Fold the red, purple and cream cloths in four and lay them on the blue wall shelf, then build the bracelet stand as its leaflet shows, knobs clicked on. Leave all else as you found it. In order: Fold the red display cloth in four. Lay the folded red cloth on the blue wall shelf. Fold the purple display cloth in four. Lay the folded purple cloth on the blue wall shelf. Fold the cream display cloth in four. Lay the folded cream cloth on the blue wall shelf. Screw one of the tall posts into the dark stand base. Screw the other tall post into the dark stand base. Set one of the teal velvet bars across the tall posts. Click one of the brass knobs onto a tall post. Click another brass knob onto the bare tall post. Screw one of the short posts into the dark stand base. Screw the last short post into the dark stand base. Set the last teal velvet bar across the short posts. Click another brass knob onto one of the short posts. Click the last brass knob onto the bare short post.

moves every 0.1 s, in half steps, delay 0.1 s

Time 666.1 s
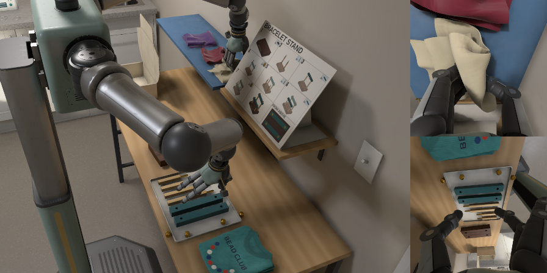C538 R510725472489596525407499463060t500460645i523602630m500538646r477603629e493617395 L538688618506600503591493540006t500511643i523485646m500487646r477485646e460595609

L499498504t500517501i500489500m500487500r500489500
Lt500509500i500491500r500491500
L494498503t500503500i500494500m500496501
L496498504
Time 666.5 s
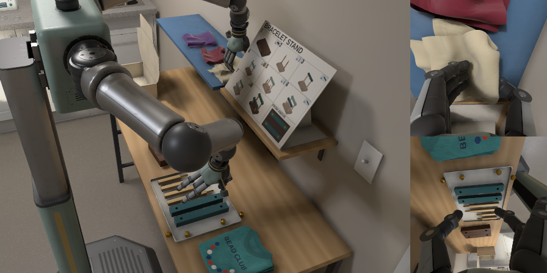C538 R510725472489596525407499463060t500460645i523602630m500538646r477603629e493617395 L538688618506600503591493540039t500530645i523474646m500473646r477474646e461596609

hold
L497498503
L499498504t500499500
hold
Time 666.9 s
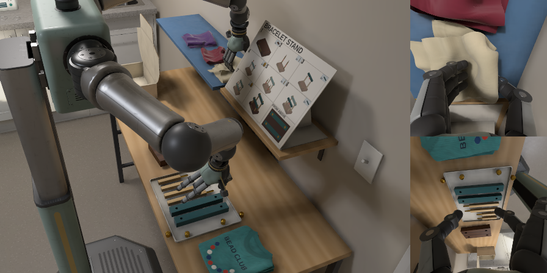C538 R510725472489596525407499463060t500460645i523602630m500538646r477603629e493617395 L539687619506600503591493540041t500530645i523472646m500472647r477472647e461596609

L497498503
hold
L497498503
hold
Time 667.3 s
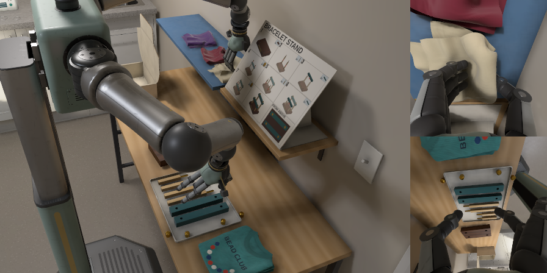C538 R510725472489596525407499463060t500460645i523602630m500538646r477603629e493617395 L539687619506600503591493540040t500530645i523472646m500472647r477472647e461596608

hold
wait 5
L493498502
hold
hold
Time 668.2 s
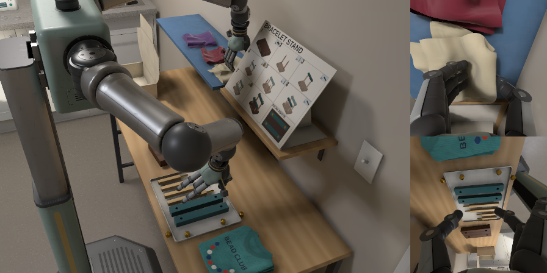C538 R510725472489596525407499463060t500460645i523602630m500538646r477603629e493617395 L539687620506600503591493540040t500529645i523472646m500472647r477472647e461596608

hold
L496498502t500503500i500497500m500497500r500497500
L497496503501500499500t500507500i500493500m500493500r500493500
L500492503t500510500i500490500m500490500r500490500
L502488504501500496500t500509500i500491500r500491500
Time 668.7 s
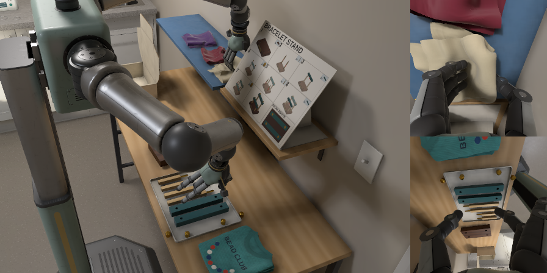C538 R510725472489596525407499463060t500460645i523602630m500538646r477603629e493617395 L539687620506600503591493540045t500532645i523470646m500469647r477470647e461596608

L502486504m500495500
L502482504501500496500
L500478503501500496500r500499500
L497476503501500496500
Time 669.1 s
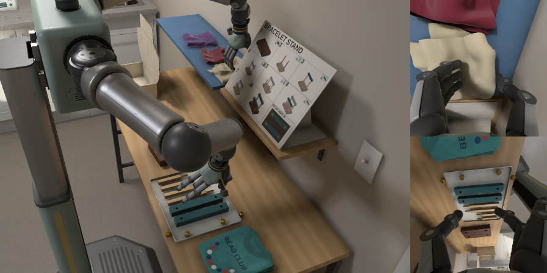C538 R510725472489596525407499463060t500460645i523602630m500538646r477603629e493617395 L541684621509600504591490540060t500540645i523461646m500462647r477461647e461595608

L493478502501500496500
L493478502
L496478502501500499500
L496478502501500499500
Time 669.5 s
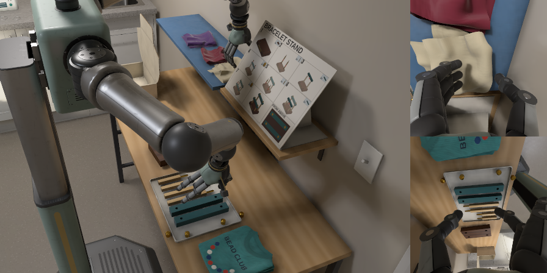C538 R510725472489596525407499463060t500460645i523602630m500538646r477603629e493617395 L541679621512599505591487540061t500540645i523461646m500462647r477461647e458591610

L494480500
L492480500
L489480500
L487480502
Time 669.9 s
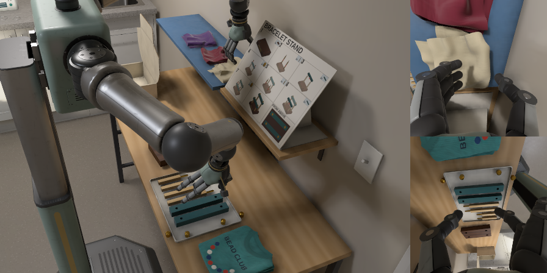C538 R510725472489596525407499463060t500460645i523602630m500538646r477603629e493617395 L541675621512599506591487539061t500540645i523461646m500462647r477461647e457589611

L486482500
L484482496
L481482496
L479482496
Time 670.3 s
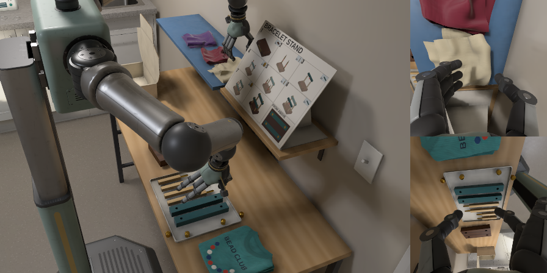C538 R510725472489596525407499463060t500460645i523602630m500538646r477603629e493617395 L539671620512599506591486540061t500540645i523461646m500462647r477461647e455586612

L479484496
L477484495
L479488496
L484490496
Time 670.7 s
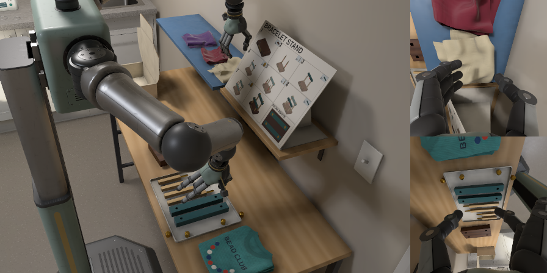C538 R510725472489596525407499463060t500460645i523602630m500538646r477603629e493617395 L535668619512599506591486540061t500540645i523461646m500462647r477461647e452582615

L489492498
L490494499
hold
hold
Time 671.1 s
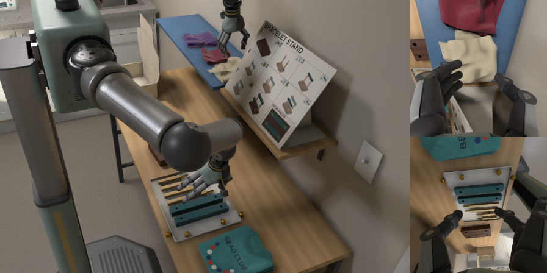C538 R510725472489596525407499463060t500460645i523602630m500538646r477603629e493617395 L533666618512599506591487540061t500540645i523461646m500462647r477461647e450581617

hold
L489500498500502500500t500496500i500503500m500504500r500503500
L477500492500504500500t500493500i500507500m500507500r500507500
L460498484500508500500t500490500i500510500m500510500r500510500
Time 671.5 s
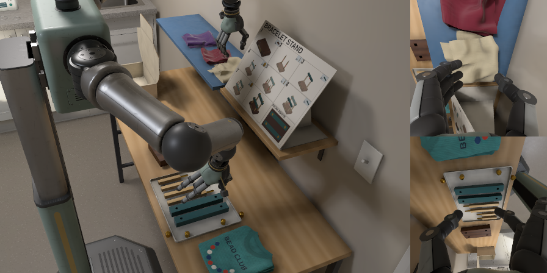C538 R510725472489596525407499463060t500460645i523602630m500538646r477603629e493617395 L532667618512599506591487539058t500539645i523462646m500463647r477462647e449581617

L443498476500512500500t500488500i500511500m500511500r500512500
L427498467500516503500t500488500i500512500m500511500r500512500
L417502457502518504500t500496499i500502500m500502499r500502500
L418502450502520504500t500491498i500504499m500505499r500504499
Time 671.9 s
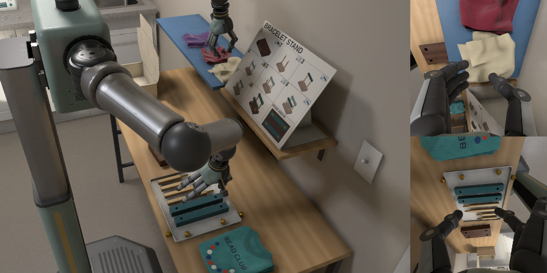C538 R510725472489596525407499463060t500460645i523602630m500538646r477603629e493617395 L519667612511599505595488529034t500527645i523475647m500475647r477476647e441578624

L422504446500520506500t500497500i500502500m500503500r500502500
L429506447499520504500t500499500i500501500m500501500r500501500
L438508450499520504500t500494498i500504499m500503499r500504499
L443508449500524506500t500499500i500502500m500501500r500502500e494492500
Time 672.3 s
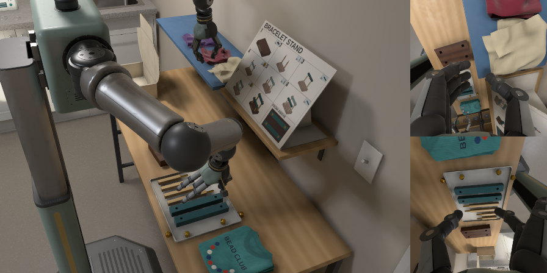C538 R510725472489596525407499463060t500460645i523602630m500538646r477603629e493617395 L503668600510599504598490515028t500523645i523476646m500478646r477477646e434577630

L450510451500526506500t500497500i500501500m500501500e501490493
L459516445499528504500t500493498i500503499m500504499r500504499
L466526437499532504500t500502501i500499501m500499501r500499501
L471536432500534506500t500503501i500500501m500500501r500500501
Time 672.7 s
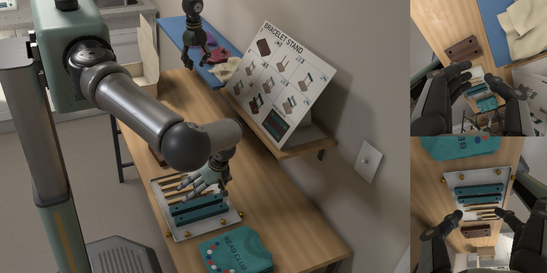C538 R510725472489596525407499463060t500460645i523602630m500538646r477603629e493617395 L494671588507600503600493494020t500518643i523479646m500480646r477480646e433575630

L478544427500534506500i500500501m500499501r500499501
L482552423499534504500
L486556418499536504500
L490558420499536504500
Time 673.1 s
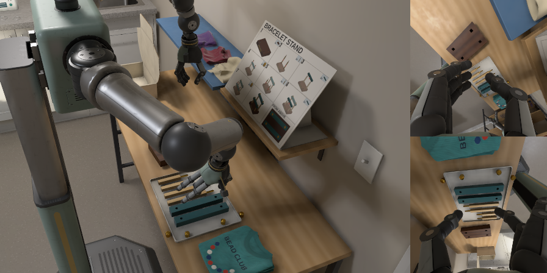C538 R510725472489596525407499463060t500460645i523602630m500538646r477603629e493617395 L490682571504600501595497469025t500522645i523479647m500479647r477479647e443579624

L495560421499534504500e562530440
L498560426499534504500
L501558432500532503500
L502558433499532501500
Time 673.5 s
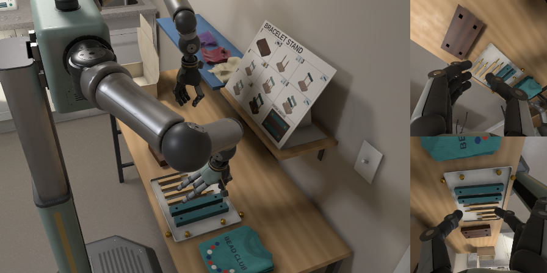C538 R510725472489596525407499463060t500460645i523602630m500538646r477603629e493617395 L489695554500600501584500445025t500522645i523479647m500479647r477479647e456585611

L504556438497530500500
L505558439499530499500
L507560440500528500500
L508562439500528500500
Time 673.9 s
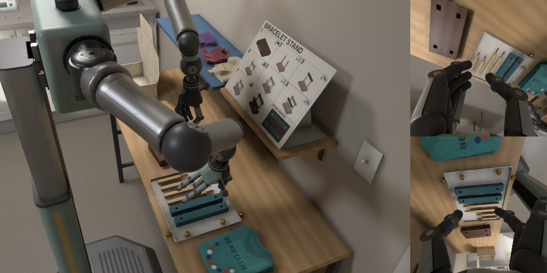C538 R510725472489596525407499463060t500460645i523602630m500538646r477603629e493617395 L491708541499600500569501427025t500522645i523479647m500479647r477479647e465594598

L510562440499528499500
L511564442500528497500
L511564444500528497500
L511554453499524499500e511560453
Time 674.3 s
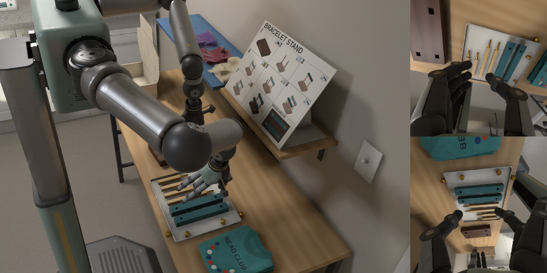C538 R510725472489596525407499463060t500460645i523602630m500538646r477603629e493617395 L494722527500600501552501415025t500522645i523479647m500479647r477479647e471604584

L510544463499520499500e508562469
L506528479500512500500e504548479
L502516489500506500500e501532487
L498506496
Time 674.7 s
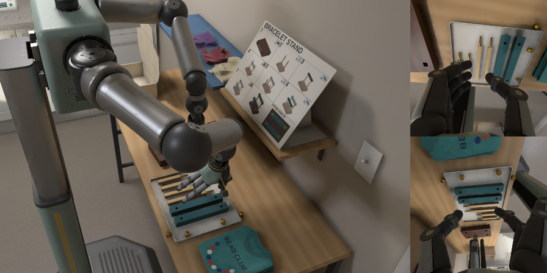C538 R510726472489596525407499463060t500460645i523602630m500538646r477603629e493617396 L497731520499600500541501409025t500522645i523479647m500479647r477479647e473616576

hold
hold
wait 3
L499498501
hold
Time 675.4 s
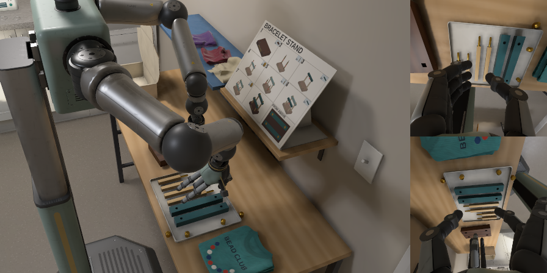C538 R510725472489596525407499463060t500460645i523602630m500538646r477603629e493617395 L497732520500600500540500408025t500522645i523479647m500479647r477479647e473617575

L499498501
hold
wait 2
R497502500 L497504500
R497514500e503516503 L497514500e500518497
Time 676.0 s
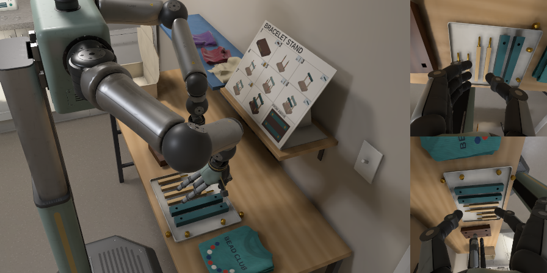C538 R510725472489596525407499463060t500460645i523602630m500538646r477603629e493617395 L497732520500600500540500408025t500522645i523479647m500479647r477479647e473617575

R497530500e501534501 L497530500e500534497
R499544501e503544503 L499544501e500544497
R499552501e504548504 L499552501e500552497
R497554503e504550504 L497554503e500554497
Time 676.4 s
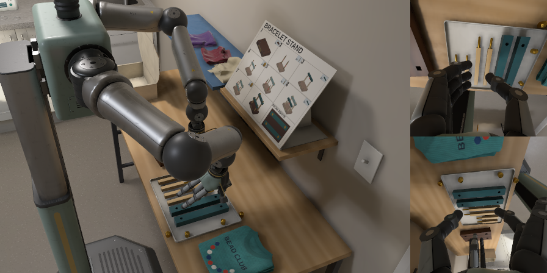C538 R510733472489596525407499463060t500460645i523602630m500538646r477603629e493623396 L497740520500600500540500408025t500522645i523479647m500479647r477479647e473624575

R496546502e501548501 L497546503e500548497
R496538502e501542501 L497538500e500542497
R497536500e501540501 L497538500e500542497
R499534501e500540500 L496534502e500540500
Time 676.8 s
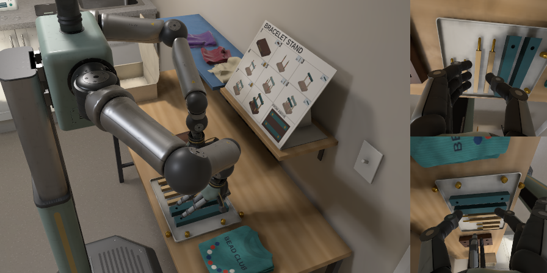C538 R510744472489596525407499463060t500460645i523602630m500538646r477603629e493633396 L497750520500600500540500408025t500522645i523479647m500479647r477479647e473634575

R497524500e499534499 L496522502e500530503
L499506501
hold
hold
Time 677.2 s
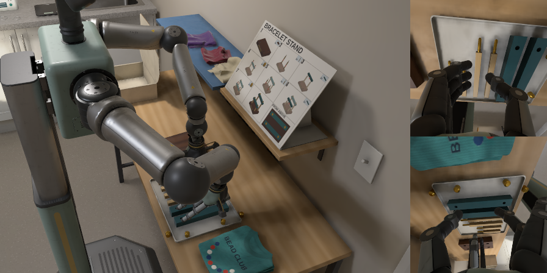C538 R510748472489596526407499463060t500460645i523602630m500538646r477603629e493640395 L497754520500600500540500408025t500522645i523479647m500479647r477479647e473640576

hold
hold
L497502500
L496504502
L496508502
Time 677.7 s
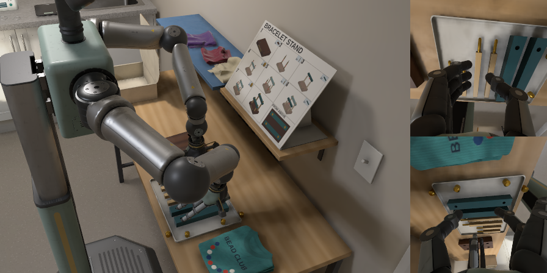C538 R510748472489596525407499463060t500460645i523602630m500538646r477603629e493640396 L497754520500600500540500408025t500522645i523479647m500479647r477479647e473640575

L496510502499502499500
L496516502
L494520503e499524499
L496522502e497532500
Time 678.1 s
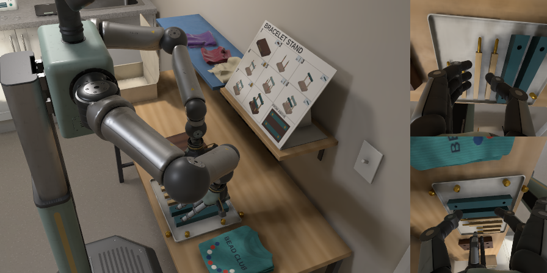C538 R510748472489596525407499463060t500460645i523602630m500538646r477603629e493640396 L497757520500600500539500408025t500522645i523479647m500479647r477479647e473642576

L494522503e497534500
L494520503e497532500
L496518502e496530502
L494518503e496528502
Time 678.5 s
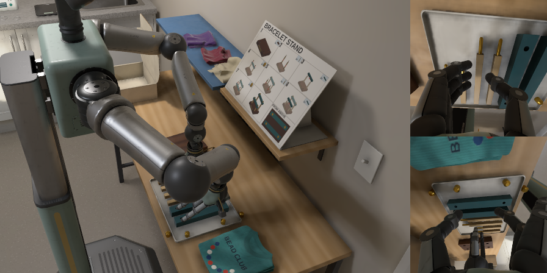C538 R510748472489596525407499463060t500460645i523602630m500538646r477603629e493639396 L496762520500600500540500408025t500522645i523479647m500479647r477479647e472648576

L494514503e496524502
L496508502e497516500
L497504500
hold
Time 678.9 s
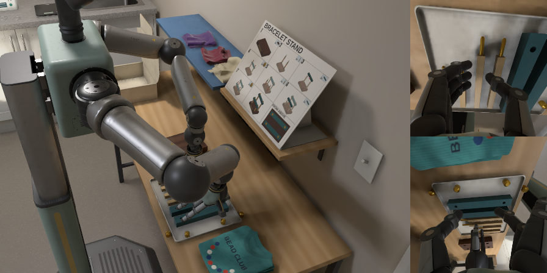C538 R510748472489596525407499463060t500460645i523602630m500538646r477603629e493639396 L496765521500600500539500408025t500522645i523479647m500479647r477479647e471653577

hold
hold
L497500500
hold
L499504501
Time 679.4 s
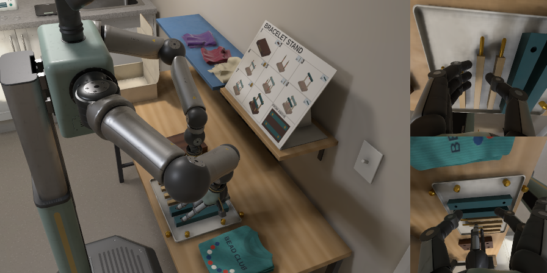C538 R510748472489596525407499463060t500460645i523602630m500538646r477603629e493639396 L496766521500600500539500408025t500522645i523479647m500479647r477479647e471653577

L499506501e496516502
L497510500e494524500
L497512503e494524500
L497512503e496518499
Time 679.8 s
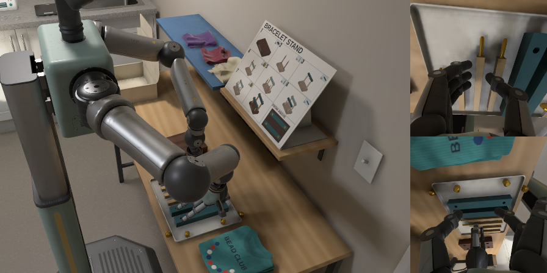C538 R510748472489596525407499463060t500460645i523602630m500538646r477603629e493639396 L496768520500600500539500408025t500522645i523479647m500479647r477479647e470656577

L497512500
L499510499
L497506500
L496504502
